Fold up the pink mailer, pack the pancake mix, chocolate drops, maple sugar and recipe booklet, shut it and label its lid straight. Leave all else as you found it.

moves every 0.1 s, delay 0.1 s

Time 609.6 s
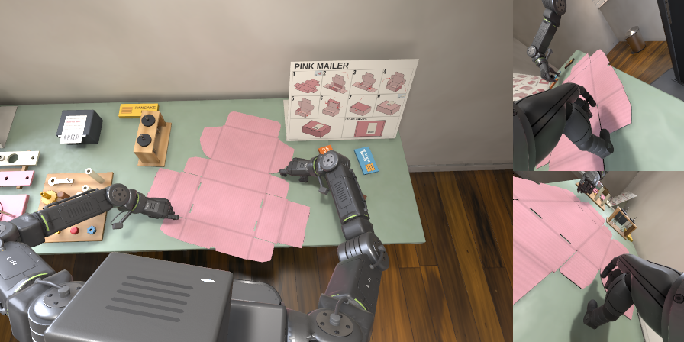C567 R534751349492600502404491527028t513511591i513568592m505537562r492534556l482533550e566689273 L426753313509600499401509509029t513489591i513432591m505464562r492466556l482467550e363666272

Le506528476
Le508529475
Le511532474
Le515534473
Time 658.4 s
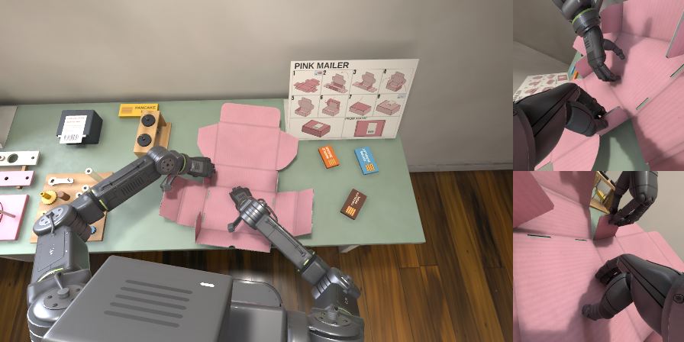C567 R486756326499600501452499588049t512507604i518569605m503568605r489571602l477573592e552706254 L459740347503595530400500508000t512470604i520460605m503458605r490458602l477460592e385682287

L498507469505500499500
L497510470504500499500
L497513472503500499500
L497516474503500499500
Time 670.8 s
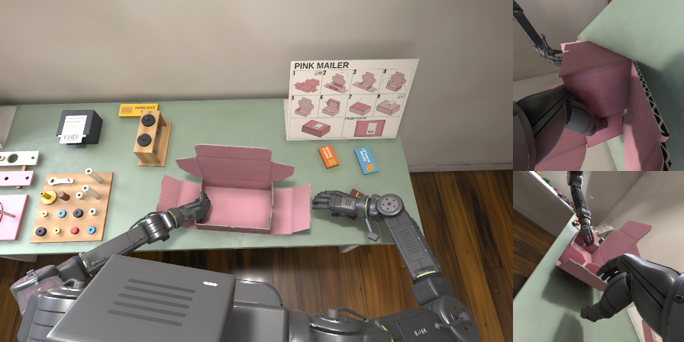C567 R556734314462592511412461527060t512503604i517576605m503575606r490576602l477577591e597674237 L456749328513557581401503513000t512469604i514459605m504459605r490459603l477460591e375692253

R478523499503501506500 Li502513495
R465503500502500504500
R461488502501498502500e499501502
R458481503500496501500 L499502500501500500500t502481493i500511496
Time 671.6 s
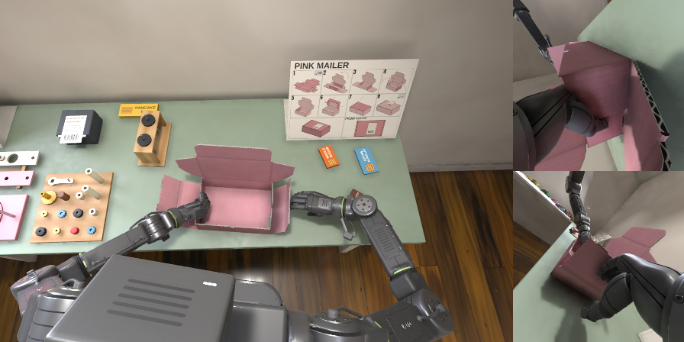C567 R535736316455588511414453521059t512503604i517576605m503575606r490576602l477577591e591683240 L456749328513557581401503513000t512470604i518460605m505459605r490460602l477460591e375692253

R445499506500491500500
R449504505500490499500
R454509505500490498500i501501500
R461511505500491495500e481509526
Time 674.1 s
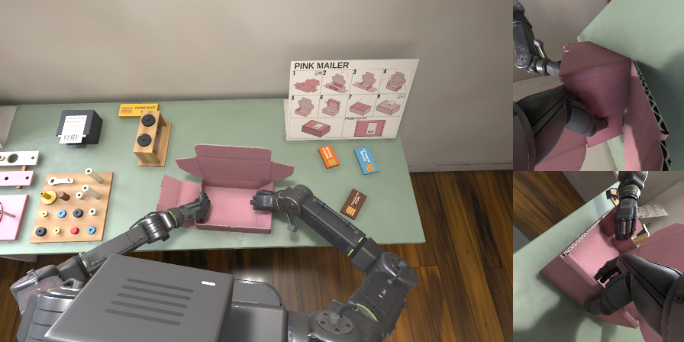C567 R510748321510597520401508512039t513514605i517564605m503568605r490564602l477566592e580688260 L456749328513557581401503513000t512469604i518459605m503459605r489459602l477460591e375692253

R507507498512499503500t500510499i500494500m500496500r500497500
R508507497510498507500t501509499i499493500m500496500l500497500
R508507497509497509500t501509499i499492499m500496500r500497500l500497500
R507508498508498507500t501509498i500490498m500495499r500497500l500496500
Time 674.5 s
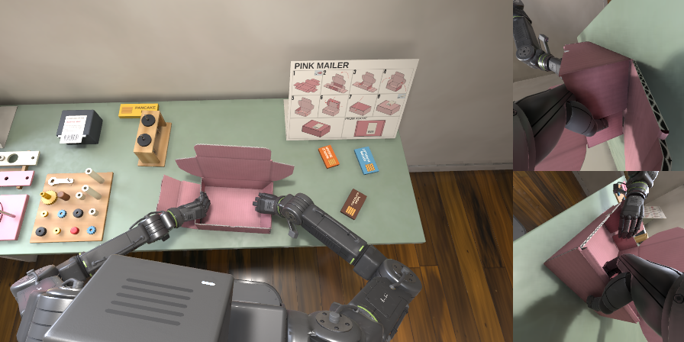C567 R512750321509594532401506512027t512522603i518561605m503563605r490560602l477562592e582688256 L456749328513557581401503513000t512469604i518459605m503459605r489459602l477460591e375692253

R507510498507499504500t501509498i500489498m500495500r500496500
R506511498507500502500t501510497i500487497m500496499r500496499l500497500
R506512498506500500500t501509498m500496500r500496499 Lt503482493i499508496m501506496
R505513499t502509498i500489497m500496499r500496499l500497500
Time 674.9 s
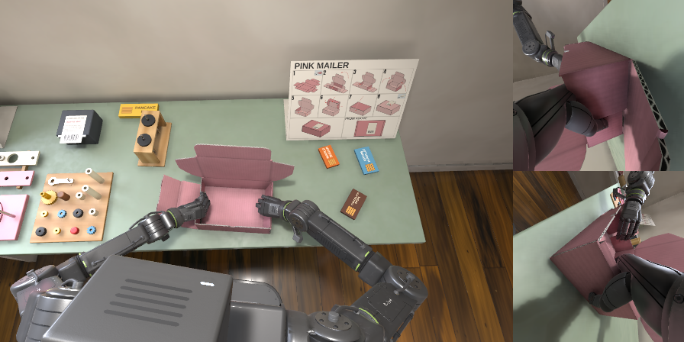C567 R513752321503592540401498511017t512528602i518557604m503558604r490556602l477558592e584688252 L456749328513557581401503513000t512469604i518459605m503459605r489459602l477460591e375693253

R504513499i500491498
R504513499i500491498r500497499l500497500
R504515499t502510497i500494499m500498500r500499500
R504515499l500498500
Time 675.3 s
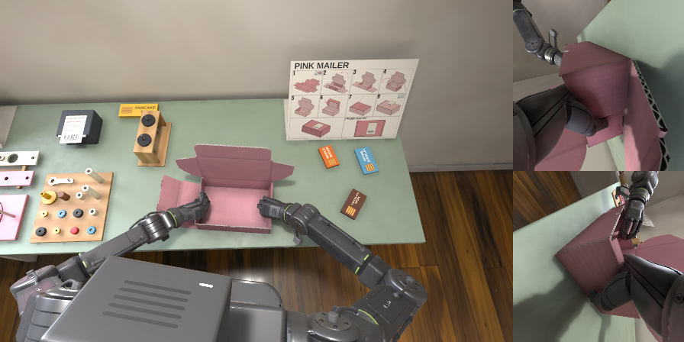C567 R514754321503590543401498511010t512530602i518552603m503554603r490553601l476555592e583688251 L456749328513557582401503513000t513469604i519459605m504459604r489459602l477460591e376693254

R504516499501499500500
R504516499t502511496i499496499m500498500r500499500l500498500 Li498507497m500507496r501504498
hold
hold
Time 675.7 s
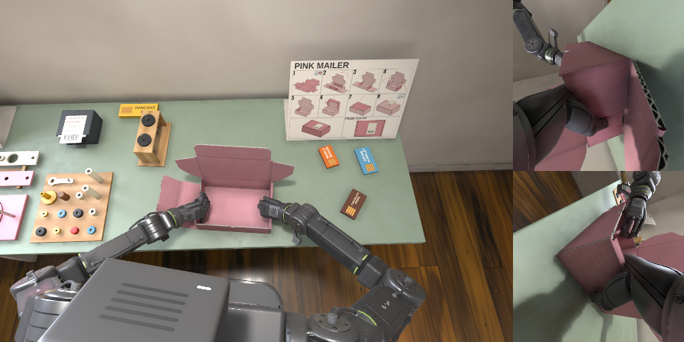C567 R514754321505591542401500512007t511531602i518549603m503553604r490553602l476553592e583689252 L456749328512556582401503513000t513469604i518459605m505459604r489459602l477460591e376693254

Rt503511497r500499500 Li499509496m499508495
hold
hold
R503510499r500499500 Lt502486496i500507498m497509495
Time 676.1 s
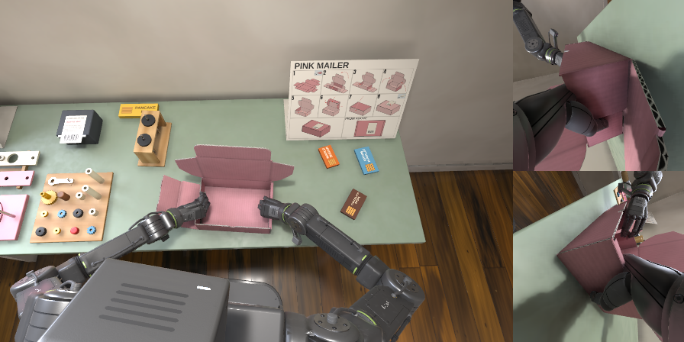C567 R514755321505591542401500512006t511531602i517548603m503551604r490551601l476552592e583689252 L456749328512557582401503513000t513470604i517459605m507459604r489459602l477460591e376693254

R503506499 Lt501495499i500502500m499503499r500501499
Rt503512496i500495499m500499500l501499500 Lt500501500i500499500m500499500r500499500l500499500
R503506499r500499500 L500499500i500498500m501498500r500498500l500498500
Rt503512496m500498500l500498500 L498485497t500501499i500495501m501497500r500497500l500497500
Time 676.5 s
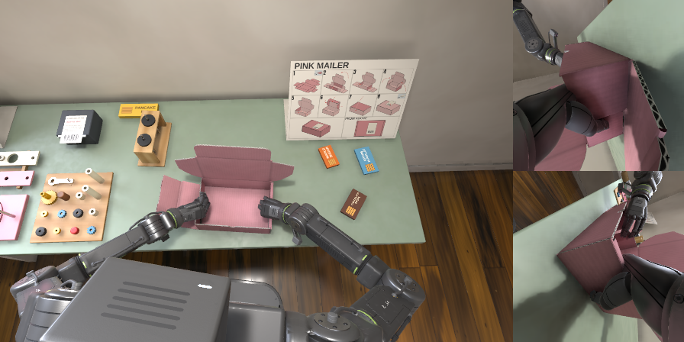C567 R514754321505591542401500512006t511531603i517549604m503551604r490551602l477551592e583689252 L456749328512557581401503513001t513472605i517459605m507459605r489459602l477460591e376693253

L495470495499500500500t500501499i500495500m501497500r500497500l500497500
Rt503513496 L489461493493499499500t500504499i500489500m501492500r500493500l499492500
Ri500494499r500499500 L484460493484498498500t500510500i500486501m500488501r500484501l499485501
Ri500493498m500498500l501499500 L478465495476497497500t500514500i500483500m499484501r500480500l499480501
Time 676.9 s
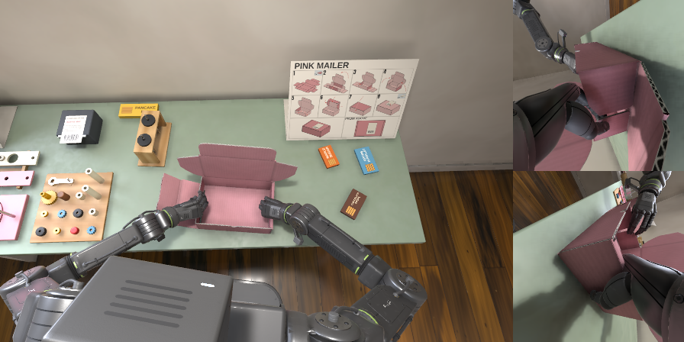C567 R514754321504590543401499511005t511532603i517549604m503551604r489551602l476550592e583688251 L453739326512561578401504512013t513476604i517452606m508450605r489450602l476451591e369686254

L474470497470496497500t500517500i500483500m497482501r501479500l499481501
Rr500498499 L471474498467495497500t500518500i500479499m498482500r501486500l499482500
L469476499465494497500t500512500i500483499r501487500l501486499e479444526
L469477499465494497500t500505500m498491500
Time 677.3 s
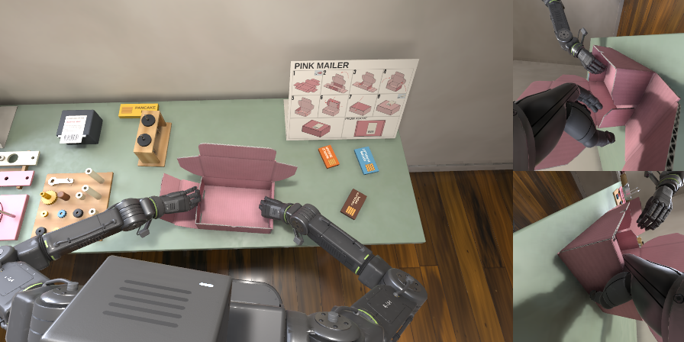C567 R514754321503590543401499511005t512531603i517549604m503550604r489550602l477550592e583688251 L446732324512580559401510506050t513494604i517432606m505431606r489430603l475429593e362673262

L469477499465494497500t500501500m498495500l502496499
L470477499465495496500
L468479500466495495500
L462484500471495492500
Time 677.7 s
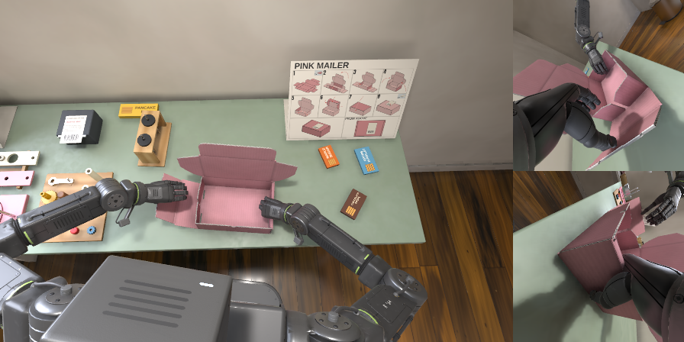C567 R514754321503590543401499511005t512531603i517549604m503550604r489550602l477550592e583688251 L436725323511596526401513495060t513497604i517424605m503425605r490424602l477423591e358660266

L454492500478495488500
L444505501487495484500
L440518502495495481500
L450535502500495480500
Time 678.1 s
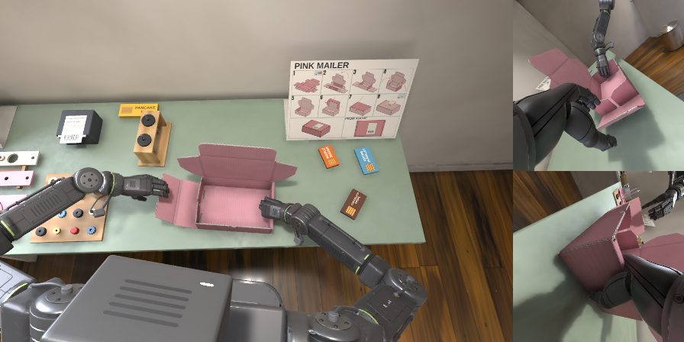C567 R514754321503590543401498511005t512531603i517548604m503550604r489550601l477550592e583688251 L421724322523597504404523487060t513497604i517424605m503424605r490424602l477424591e355655263

L465549501503496482500
L483553501503497485500
L497548500503498489500e519546499
L515530498502499493500e516537497
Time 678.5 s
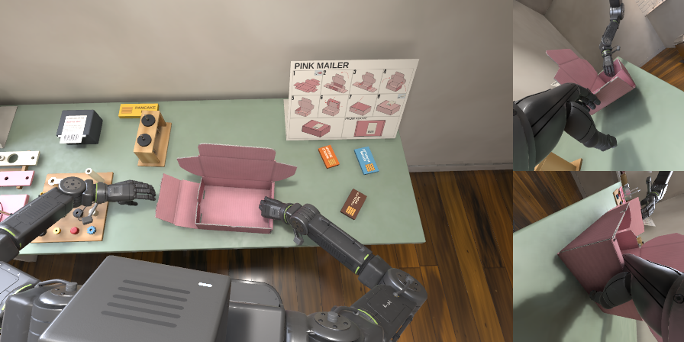C567 R514754321503590543401499511005t512531603i517548604m503550604r489550601l477550592e583688251 L411737323541591507411542484060t513497604i517424605m503424605r490424602l477424591e357663261

L531510497501500496500
L539493497501502498500
L541483498500503499500
L546479499500505499500
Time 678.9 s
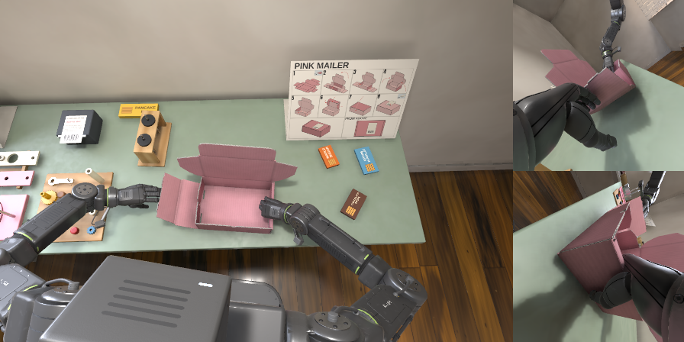C567 R514754321503590543401499511005t512531603i517548604m503550604r489550601l477550592e583688251 L421740322546588508413547485060t513497604i517424605m503424605r490424602l477424591e361672260

L552479499500506500500
L557483499500507500500
L557489499500508500500e514510521
L556496500500509500500
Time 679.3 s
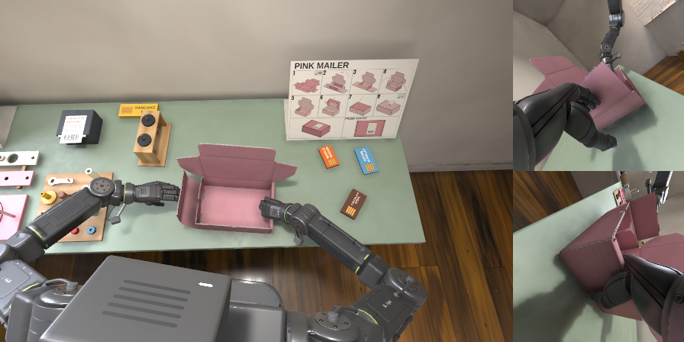C567 R514754321503590543401499511005t512531603i517548604m503550604r489550601l477550592e583688252 L437735322547588504412547491060t513497604i517425605m503424605r490424602l477424591e363673264

L553502500500510500500
L549507500500510502500i501499501
L544511500501510504500
L536512501501508508500
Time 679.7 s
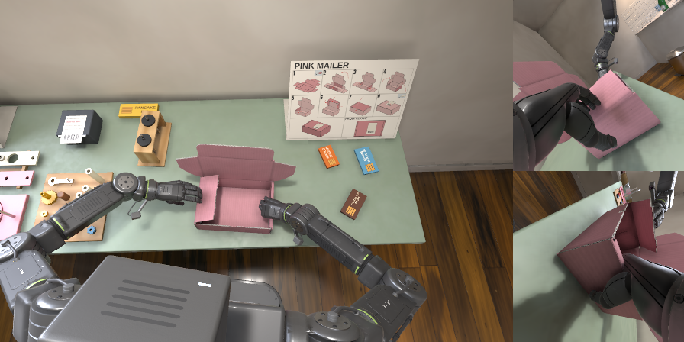C567 R514754321504590543401499511005t511531603i517548604m503550604r489550601l477550592e583688251 L450735322546589500411546499059t513497604i518425605m503426605r490424602l477424591e368677270

Rt503514495 L528512500501505510500
L518508500
L510505500500501505500i500500499m500499500
hold
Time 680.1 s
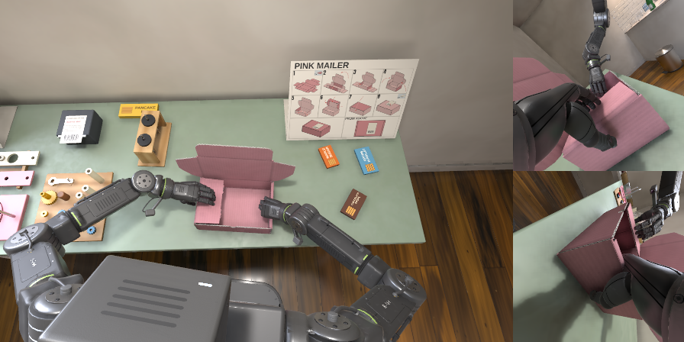C567 R514754321504590543401499511005t511531603i517548604m503550604r489550601l477550592e583688251 L458739322539592498408539505061t513497604i518424606m503424605r490424602l477424591e374680276

L502501500i499500499
hold
hold
L504505500500498507500t500494500i500507500m500505500r500504500l500505501
L506510500501497513500l500505501
